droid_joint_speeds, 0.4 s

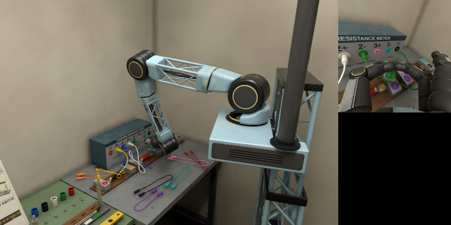R joints 13 78 -16 117 31 -80 101, 602 -436 137, 58 -78 -23, -77 -62 17, 0, tips 0 -12 158, 30 102 173, 0 8 161, -30 103 172. Torso joints 737. Base. Camera 78 1042 832, 26 -91 -32, -96 -28 1

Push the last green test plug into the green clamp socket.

[0.01, 0.36, -0.09, -0.43, 0.11, -0.34, 0.15, 1.00, 0.000, 0.004, -0.004, 0.000, -0.006, 0.002, 0.000, -0.007, -0.005, 0.000, -0.007, 0.004, -0.001, 0.000, 0.000, 0.000]
